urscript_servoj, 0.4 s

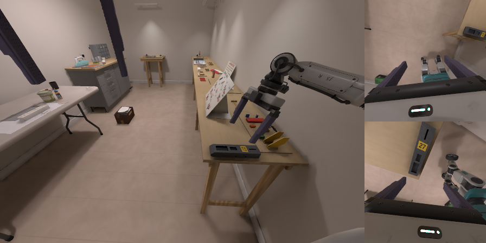R joints 108 73 -98 87 -67 95 -66, 446 -397 200, -1 32 -95, -99 13 5, 128. L joints 151 3 -129 56 -25 106 -140, 436 68 469, 0 0 -100, 0 -100 0, 128. Torso joints 390. Base. Head -19 36. Camera 153 -29 526, 77 -27 -58, -33 -94 0
servoj([1.8885, 1.2706, -1.7189, 1.5170, -1.1701, 1.6538, -1.1489]) # right
rq_move(0) # right
servoj([2.6354, 0.0576, -2.2438, 0.9795, -0.4402, 1.8415, -2.4461]) # left
rq_move(0) # left
set_torso([0.390])
set_base([0.000, 0.000, 0.0000])
set_head([-0.3335, 0.6205])

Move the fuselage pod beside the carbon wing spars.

servoj([2.0863, 1.1580, -1.9642, 1.4884, -1.2242, 1.6420, -1.0086]) # right
servoj([2.6359, 0.0607, -2.2444, 0.9898, -0.4404, 1.8344, -2.4437]) # left
set_torso([0.392])
